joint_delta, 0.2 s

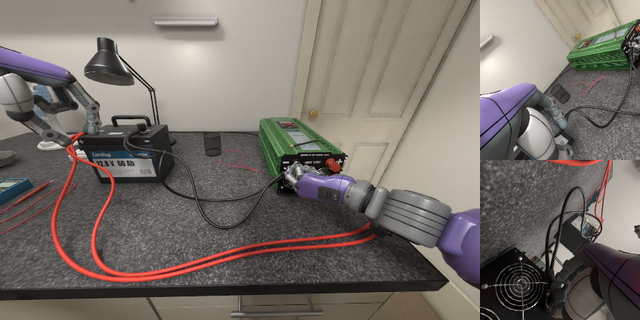R joints 80 72 -54 128 22 -16 -41, 574 -167 117, 100 3 0, -3 99 -16, 14, tips 15 32 123, 24 61 125, 6 61 125, -10 42 57. L joints 144 76 -67 116 96 -83 18, 457 271 263, 20 0 -98, -89 42 -18, 24, tips 15 -28 124, 24 -66 125, 6 -67 126, -10 -40 66. Torso joints 343. Base. Head 0 29. Camera 201 0 350, 88 0 -48, 0 -100 0

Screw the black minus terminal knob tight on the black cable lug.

R413481575493388531628488t499499500i500500500m499500500r500499500 L499501500501500501500499t500500500m500500500r500500499 B500500500
